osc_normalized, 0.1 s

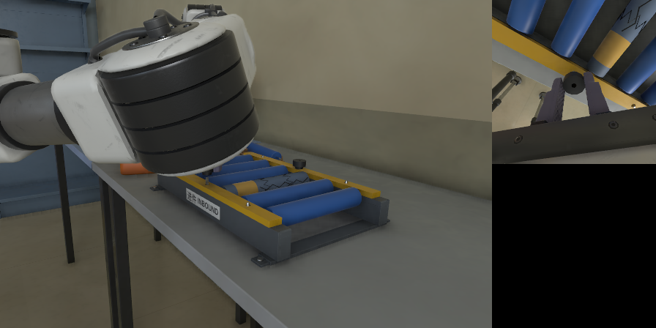R 563 10 894, 0 -1 -100, 78 -62 1, 27. Base. Camera 342 -560 1043, 45 86 -24, 89 -46 2

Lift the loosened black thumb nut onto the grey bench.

[0.007, -0.055, 0.032, 0.000, 0.000, -0.073, 0.60, 0.000, 0.000, 0.000]
